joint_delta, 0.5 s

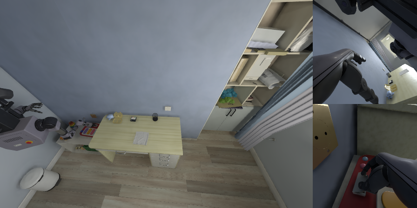R joints 4 -7 61 -52 -75 154, 412 -347 545, 41 -23 -88, -57 -82 -4, 10, tips 15 29 125, 22 64 126, 5 44 75, -11 40 66, -27 38 60. L joints 29 -9 139 97 -96 -11, 322 -24 1149, -18 -82 -54, 13 53 -84, 96, tips 15 12 123, 26 -104 125, 5 -107 125, -16 -107 122, -39 -101 104. Torso joints 348. Base. Camera -893 -1089 2035, 67 -20 -71, -32 -95 -3

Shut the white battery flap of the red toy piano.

R507499446511514513500t500500500i500501499m500500500r500500500l500500500 L499500501500500501500t500500500i500498500r500499500l500498500
